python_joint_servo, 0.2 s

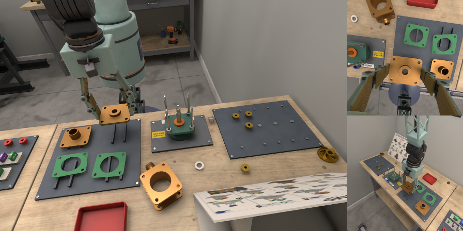R joints 87 37 128 0 15 4, 61 -589 125, 0 0 -100, -100 1 0, 101. Torso joints 243. Camera 234 -1087 563, 4 70 -71, 99 -12 -7
arm.servo_j([1.517, 0.645, 2.236, -0.001, 0.263, 0.068])
arm.gripper.move(0.101)
torso.move(0.243)

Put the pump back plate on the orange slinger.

arm.servo_j([1.462, 0.588, 2.209, 0.004, 0.347, 0.118])
arm.gripper.move(0.091)
